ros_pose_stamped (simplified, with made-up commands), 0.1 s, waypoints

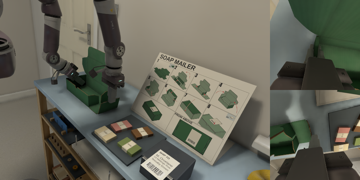R 462 -201 74, 1 0 -100, -2 -100 0, 0. L 492 116 28, 68 0 -73, -2 -100 -2, 13. Base. Camera 0 -763 479, 66 62 -43, 72 -69 11
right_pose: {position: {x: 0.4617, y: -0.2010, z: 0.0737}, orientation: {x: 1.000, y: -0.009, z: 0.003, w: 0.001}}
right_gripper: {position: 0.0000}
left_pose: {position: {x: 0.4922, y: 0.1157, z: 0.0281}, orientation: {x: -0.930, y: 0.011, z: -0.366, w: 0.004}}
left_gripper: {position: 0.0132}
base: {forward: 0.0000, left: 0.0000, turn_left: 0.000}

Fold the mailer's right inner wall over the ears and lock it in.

right_pose: {position: {x: 0.4660, y: -0.2120, z: 0.0736}, orientation: {x: 0.998, y: -0.009, z: 0.067, w: 0.004}}
right_gripper: {position: 0.0001}
left_pose: {position: {x: 0.4932, y: 0.1165, z: 0.0236}, orientation: {x: -0.927, y: 0.007, z: -0.376, w: 0.007}}
left_gripper: {position: 0.0003}
base: {forward: -0.0002, left: -0.0004, turn_left: 0.000}
